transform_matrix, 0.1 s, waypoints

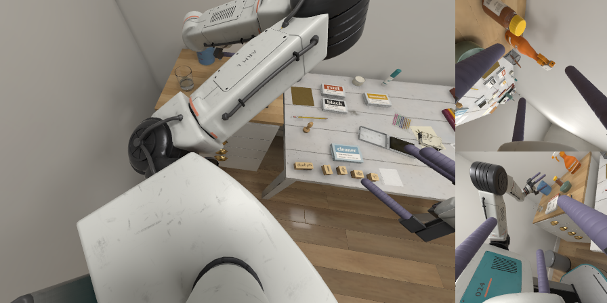R 428 -62 290, 4 100 -7, 98 -5 -18, 116. L 566 581 198, 91 8 -41, 23 73 65, 116. Camera 92 50 568, 26 36 -90, 80 -60 0
right matrix: 0.180 0.983 0.036 0.428 0.062 -0.047 0.997 -0.062 0.982 -0.178 -0.070 0.290; gripper: 0.116
left matrix: -0.351 0.227 0.908 0.566 0.682 0.727 0.082 0.581 -0.642 0.648 -0.410 0.198; gripper: 0.116

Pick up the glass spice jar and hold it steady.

right matrix: 0.179 0.983 0.035 0.428 0.062 -0.047 0.997 -0.062 0.982 -0.176 -0.070 0.290
left matrix: -0.501 0.275 0.821 0.576 0.729 0.646 0.228 0.593 -0.467 0.712 -0.524 0.159
